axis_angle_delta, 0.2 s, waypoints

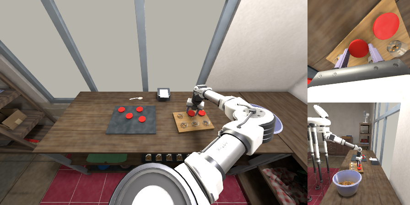R 759 -306 826, 0 0 -100, -40 -92 0, 57. Base. Head -1 45. Camera 251 -1 1456, 70 -1 -71, -1 -100 0

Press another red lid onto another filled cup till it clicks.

position: 0.0 0.0 -1.1; rotation: 0.96 0.21 0.18 0.2; gripper: 4.7
base: 0.0 0.0 0.0
